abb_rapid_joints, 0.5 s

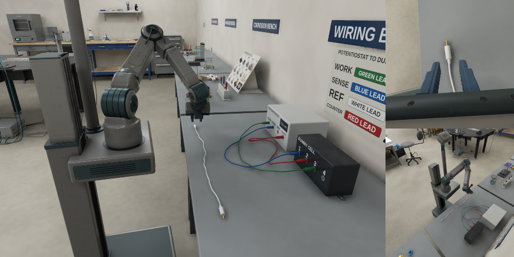R joints -67 54 -73 140 -82 -87 -151, 400 181 917, 10 63 -77, 99 -16 0, 30. Torso joints 529. Base. Camera 140 -969 1375, 19 90 -40, 98 -21 -1
MoveAbsJ [-67.5,54.4,-73.1,140.2,-81.8,-87.0,-151.4], vmax, fine, tool0;
g_MoveTo 30.0;
Set_torso [529.4];
Set_base [0.0,0.0,0.0];

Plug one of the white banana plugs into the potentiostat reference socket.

MoveAbsJ [-68.2,54.7,-71.7,139.8,-81.5,-86.8,-152.4], vmax, fine, tool0;
Set_base [0.2,0.0,0.0];
